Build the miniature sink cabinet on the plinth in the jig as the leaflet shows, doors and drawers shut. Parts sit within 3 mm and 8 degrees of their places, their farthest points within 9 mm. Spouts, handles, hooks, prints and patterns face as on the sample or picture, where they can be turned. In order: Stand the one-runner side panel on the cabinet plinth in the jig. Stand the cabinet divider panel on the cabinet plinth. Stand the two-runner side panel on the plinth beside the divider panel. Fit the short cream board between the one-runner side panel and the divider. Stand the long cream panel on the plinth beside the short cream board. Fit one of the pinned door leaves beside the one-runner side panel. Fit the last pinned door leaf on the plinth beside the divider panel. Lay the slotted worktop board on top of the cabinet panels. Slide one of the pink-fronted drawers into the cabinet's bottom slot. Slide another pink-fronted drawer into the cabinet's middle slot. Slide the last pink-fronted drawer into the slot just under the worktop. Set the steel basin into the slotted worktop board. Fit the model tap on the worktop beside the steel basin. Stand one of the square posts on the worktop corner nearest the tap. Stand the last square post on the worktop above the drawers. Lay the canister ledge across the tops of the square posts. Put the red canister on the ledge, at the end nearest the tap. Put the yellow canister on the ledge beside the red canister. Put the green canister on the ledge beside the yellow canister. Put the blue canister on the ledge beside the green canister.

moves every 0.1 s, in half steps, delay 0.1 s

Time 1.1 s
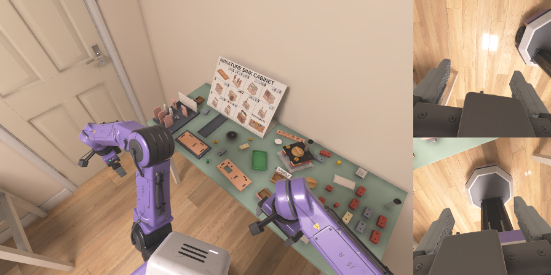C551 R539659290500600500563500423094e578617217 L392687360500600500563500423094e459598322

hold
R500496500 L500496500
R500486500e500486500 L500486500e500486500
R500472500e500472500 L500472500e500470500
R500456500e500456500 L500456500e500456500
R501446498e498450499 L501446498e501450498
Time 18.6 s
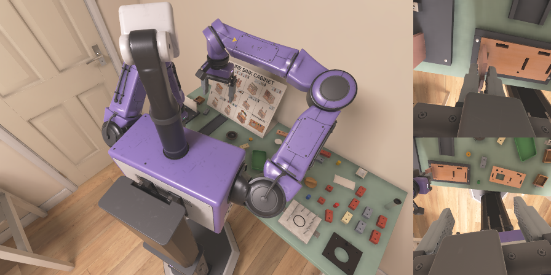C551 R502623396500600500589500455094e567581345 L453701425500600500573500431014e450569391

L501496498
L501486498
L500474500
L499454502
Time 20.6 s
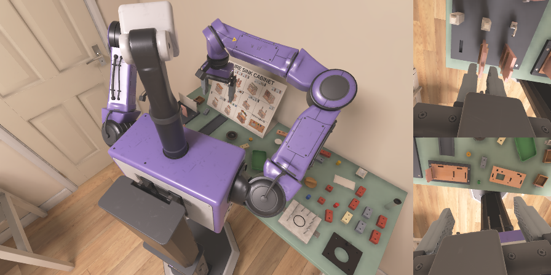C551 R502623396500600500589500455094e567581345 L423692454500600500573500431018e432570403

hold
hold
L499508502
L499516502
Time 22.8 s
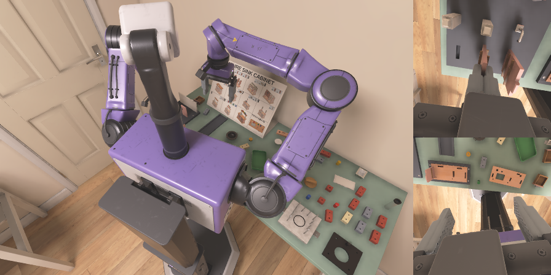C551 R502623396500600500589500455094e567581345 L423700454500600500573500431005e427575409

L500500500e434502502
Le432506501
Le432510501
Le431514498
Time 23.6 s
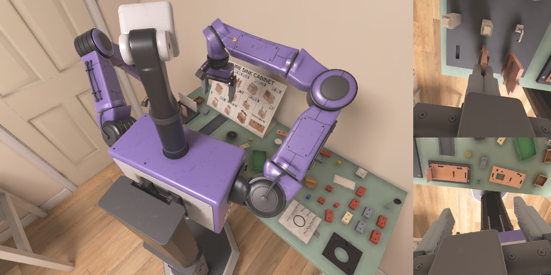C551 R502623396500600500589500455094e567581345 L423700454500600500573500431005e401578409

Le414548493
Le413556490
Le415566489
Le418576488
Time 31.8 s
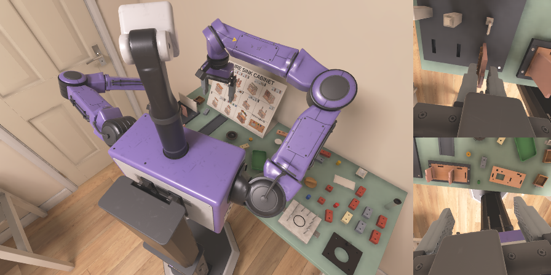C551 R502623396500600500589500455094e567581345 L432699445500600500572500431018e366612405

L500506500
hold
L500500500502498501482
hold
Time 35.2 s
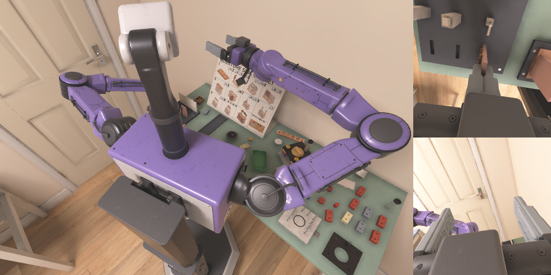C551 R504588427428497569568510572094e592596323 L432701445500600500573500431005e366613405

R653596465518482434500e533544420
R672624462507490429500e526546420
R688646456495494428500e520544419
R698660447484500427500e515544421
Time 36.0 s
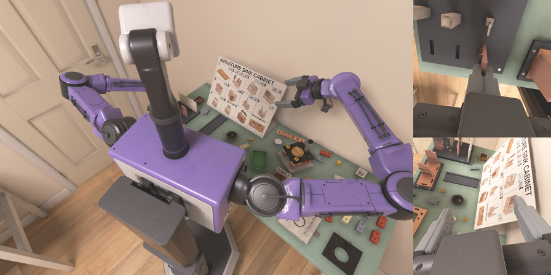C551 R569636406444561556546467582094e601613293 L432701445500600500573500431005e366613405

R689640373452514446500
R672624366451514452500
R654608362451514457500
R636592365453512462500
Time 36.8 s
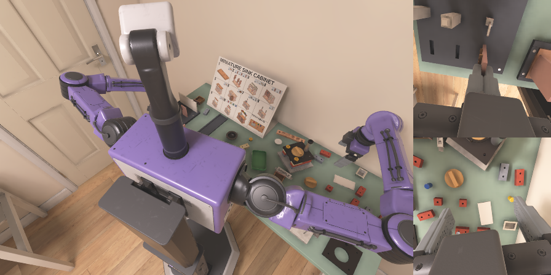C551 R623676360492599514547492588094e597626275 L432701445500600500573500431005e366613405

R542524433478506486500
R528516456484504491500
R514508478
R506502492
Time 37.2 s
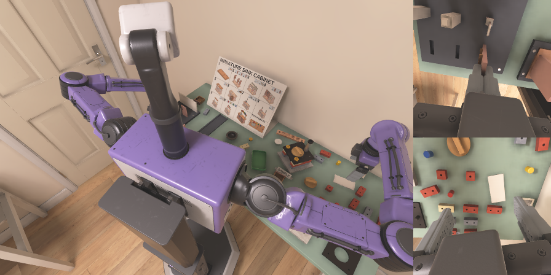C551 R631680348500600501550499587094e596628271 L432701445500600500573500431005e366613405

hold
hold
hold
L500488500
L500472500
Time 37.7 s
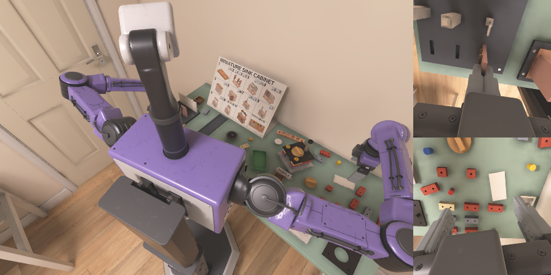C551 R631680348500600500550500587094e596628271 L432701445500600500573500431005e366613405

L503444497
L508422492
L520408478e489488484
L535406465e498492495
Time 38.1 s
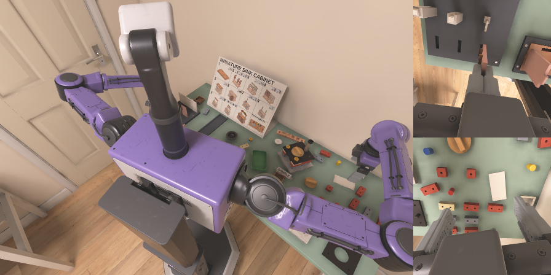C551 R631680348500600500550500587094e596628271 L433690444500600500573500431005e365612403

L556420448e510480507
L570440435
L581464424
L586478420
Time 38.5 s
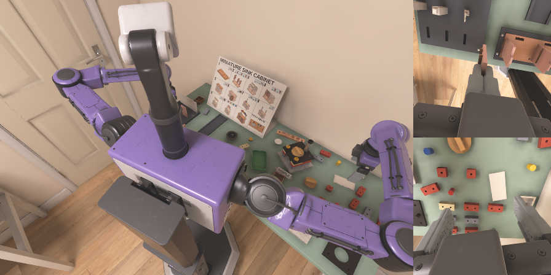C551 R631680348500600500550500587094e596628271 L444676434500600501573501431005e366608403

L589488417e570428531
L589492417e579434530
L589496417e588438528
L589500417
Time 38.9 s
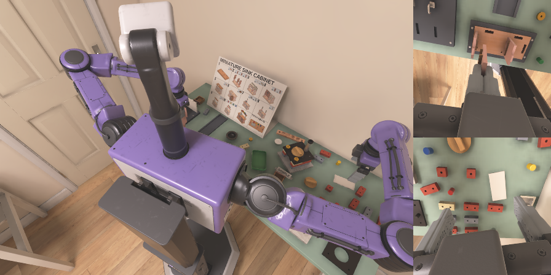C551 R631680348500600500550500587094e596628271 L459673419499600501573501431005e379593408

L586514420
L579534425
L567560438
L551580453499500497500
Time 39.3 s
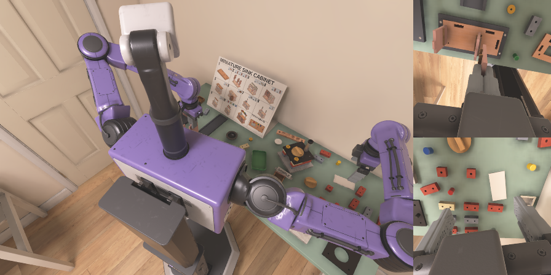C551 R631680347500600500550500587094e596629271 L474677405499600501573501431005e399583412

L533594471
L518594484e571532533
L508576492
L502552496
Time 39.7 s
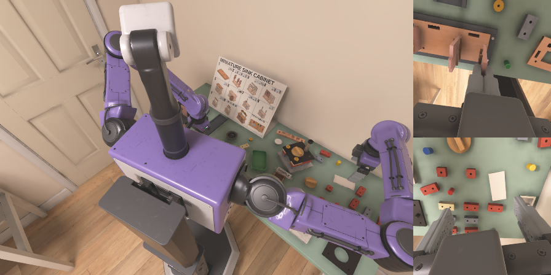C551 R631680348500600500550500587094e596628271 L480693400499600500573501431005e416584417

L498526499
L498510499
hold
hold
L502502501
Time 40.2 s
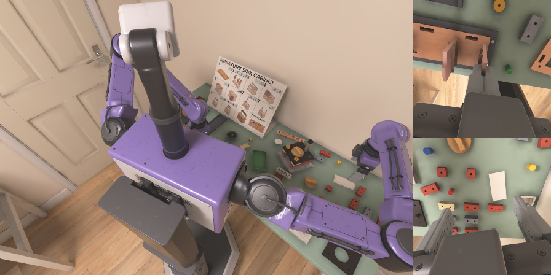C551 R631680348500600500550500587094e596628271 L480698400500600500573500431005e420587419

L503506499
L503510499
L501512498
L500512500
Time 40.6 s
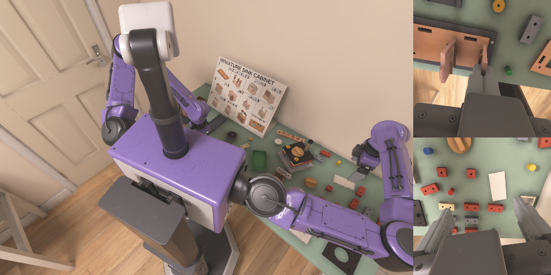C551 R631680348500600500550500587094e596628271 L481699400500600500573500432005e421588419

L500514500
L499514502
L499516502
L500514500
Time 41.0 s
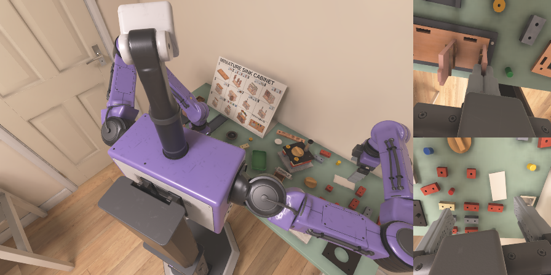C551 R631680347500600500550500587094e596628271 L481701400500600501573501431005e423588420

hold
hold
hold
R505510504500500500461 L499508502
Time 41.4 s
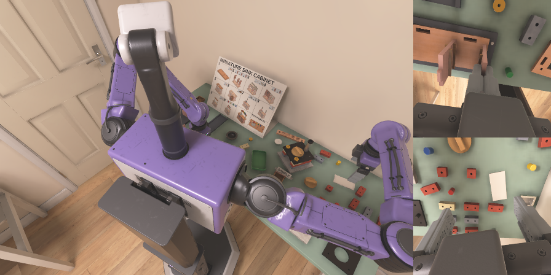C551 R631680347500600500550500587094e596628271 L481701400500600501573501431005e423588420

R510524507 L499502502498500499510
R521548511 L499502502498500499509
R530568515 L500498500
R540586518 L500484500e487496499
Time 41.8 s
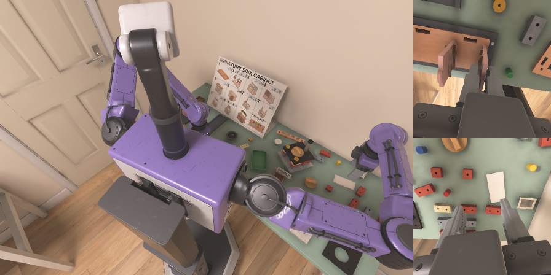C551 R634686349500600500550500587055e596628273 L480701400500600500573500431014e423589420

R544596519 L500470500e481490494
R538598517 L499452502e469480486
R529592513 L497440507500504500500e462478483
R516570507 L492444523500512500500e450490489
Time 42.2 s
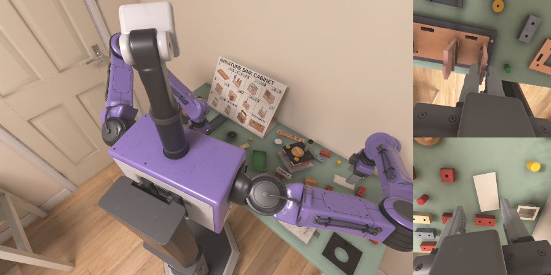C551 R641703352499600500550501587055e600624282 L480695400500600500573500431014e419587419

R507546503 L488460543500522500500
R501524503 L483478563500532500500
L480488576500540500500
L476494584499544502500
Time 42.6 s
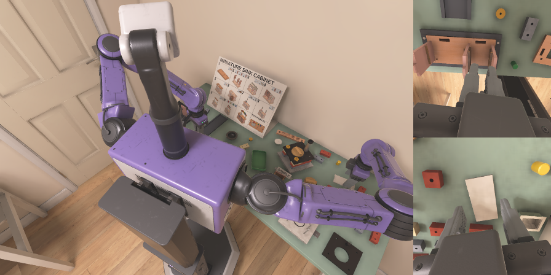C551 R643712353500600500550500587055e601624288 L478688408500600500561500421014e409587418

L476494585501546503500
L476494584502546501500e456538507
L476494584502546501500
L476496584500544500500
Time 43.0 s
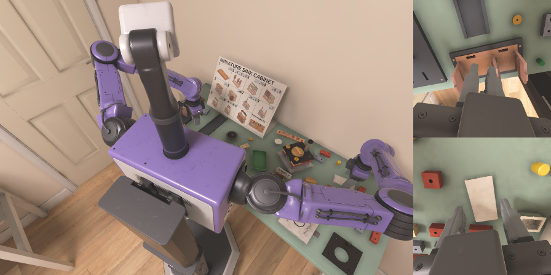C551 R643712353500600500550500587055e601624288 L474686424500600500536500407014e400593419

L476496585500544500500
L478494584500544500500
L478494584502546501500
L478494584502546501500
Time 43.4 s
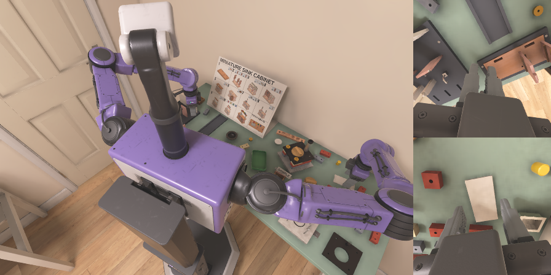C551 R643712353500600500550500587055e601624288 L470685440500600499508499400014e395599420

L476494584502546501500e490528507
L476494584501544498500
L476494584500544500500
L476494584502544501500
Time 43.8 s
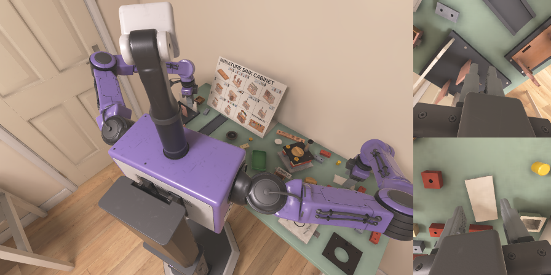C551 R643712353500600500550500587055e601624288 L466684455500600499479499402014e393604421

L478494584502546501500
L478494584502546501500
L479494583501546498500
L479500578501542498500
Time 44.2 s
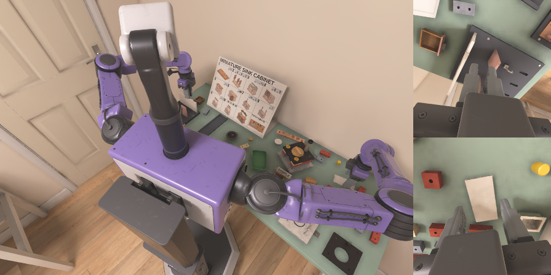C551 R643712353500600500550500587055e601624288 L462683471500600500452499412014e396607423

L481506568501536498500
L488516547502526501500
L495520526502514501500
L498516510
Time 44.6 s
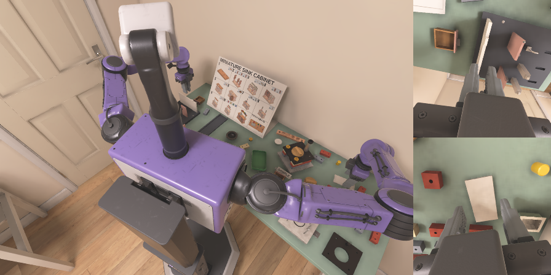C551 R643712353500600500550500587055e601624288 L459685483500600499434500425014e400610425

L499508502
hold
hold
hold
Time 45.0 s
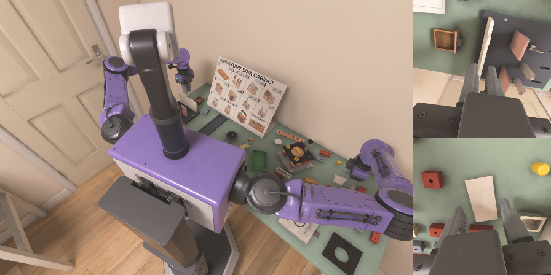C551 R643712353500600500550500587055e601624288 L459687483500600500434500425014e401611426

R499512502
R500526504
R501536503
R499536502
R500524500
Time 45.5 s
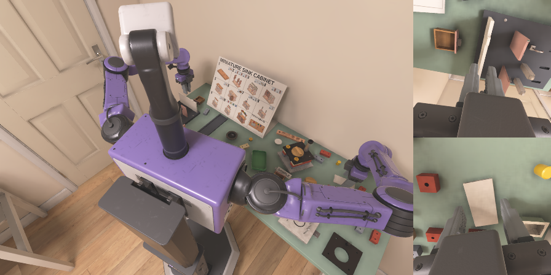C551 R643716353500600500550500587055e601624290 L459687483500600500434500425014e401611426

hold
hold
R500498500500502500460
R500498500500502500460
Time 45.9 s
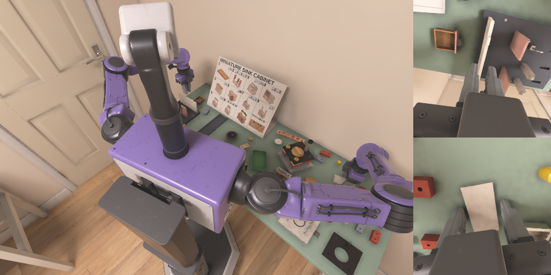C551 R643719354500600500550500587055e602624291 L459687483500600500434500425014e401611426

R500500500498500499460
R500500500498500499490
R498500499500500500490
R500500500500500500490
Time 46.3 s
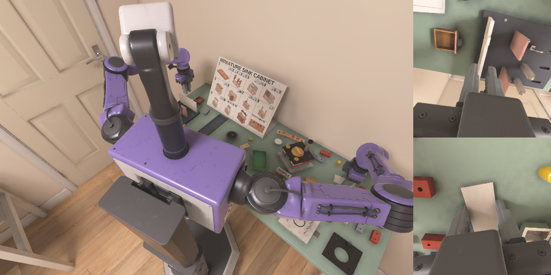C551 R643718354500600500551500586042e602624292 L459687483500600500434500425014e401611426

hold
R500500500
hold
hold
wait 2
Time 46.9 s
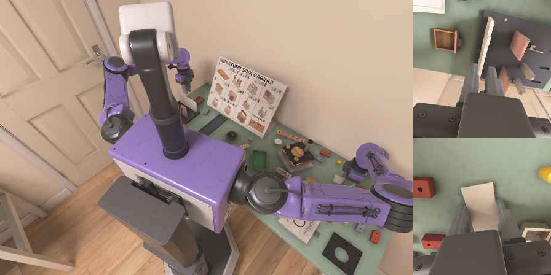C551 R643718354500600500551500586042e602624292 L459687483500600500434500425014e401611426

R500488500
R500470500
R497442503
R489418504
R473402508500502500500
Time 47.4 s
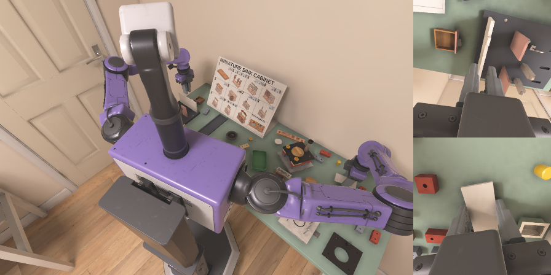C551 R643714354500600500550500586042e601624289 L459687483500600500434500425014e401611426

R454400515
R430416526500502500500
R409436532499502502500
R394462537499504502500
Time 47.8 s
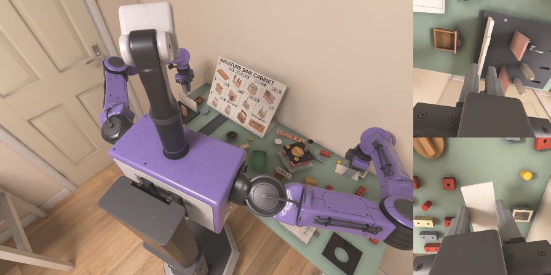C551 R635696356501600500551499586042e600623282 L459686483500600500434500425014e401611426

R386480540499504502500
R382492540499504502500e506496516
R381496542499504502500 Le496508500
R381498542500504500500
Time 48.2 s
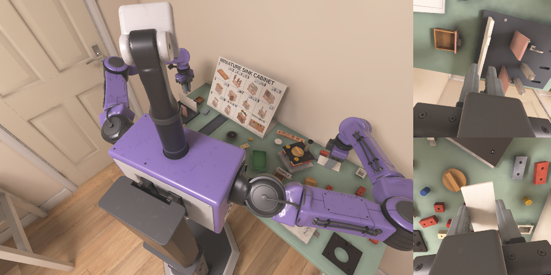C551 R615691363501600500553500585042e600622282 L459687483500600500434500425014e401611426

R381498542502504501500
R381498542502504501500
R382498540501504503500
R382498540499504502500
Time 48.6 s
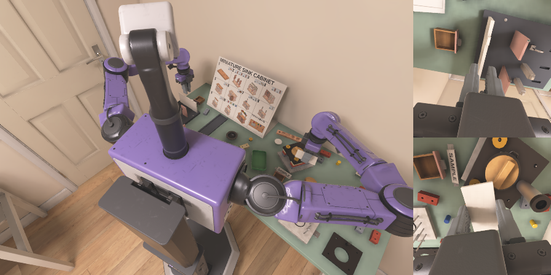C551 R594690371501600500556499583042e601619289 L459687483500600500434500425014e400612426

R382496540499504502500e499468582
R381496542499504502500
R381498542501504503500
R382498540502504501500
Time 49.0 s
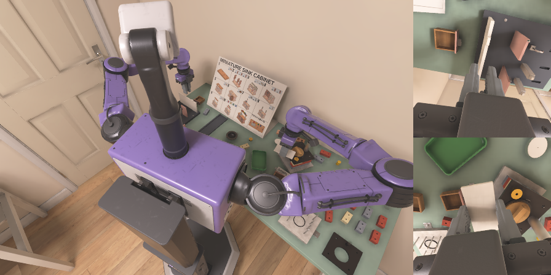C551 R572690379501600499558500581042e601612304 L459686483500600500434500425014e400612426

R382498540502504501500e472470599
R381496542502504501500e464474602
R381498542501504503500e455478603
R381496542501504503500e446478603
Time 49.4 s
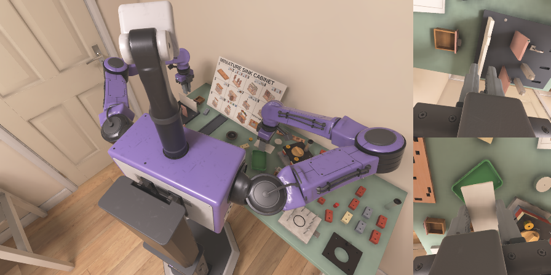C551 R551689387501600500560499580042e596606323 L459687483500600500434500425014e400612426

R381498542499504502500e439482600
R381496542499504502500e431486597
R381498542501504503500e426490590
R381496542502504501500e422492584
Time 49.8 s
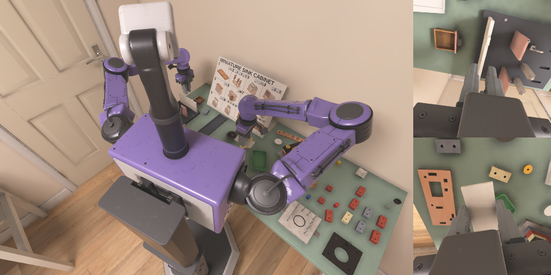C551 R529689394501600499562500578042e585602342 L459687483500600500434500425014e400612426

R381498542502504501500e415498579
R381496542502504501500e411502573
R381496542501504503500e406506566
R381496542501504503500e403506558
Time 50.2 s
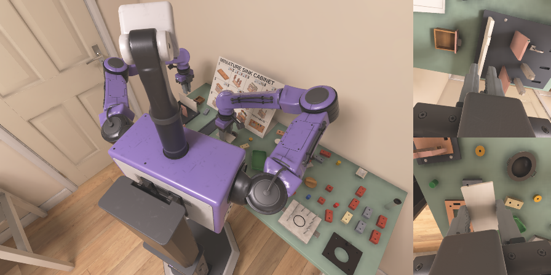C551 R508688402501600499564500577042e570601357 L459687483500600500434500425014e400612426

R381498542501504503500e399512552
R381498542502504501500e397518546
R381496542502504501500e395522539
R386496542502504501500e395524530
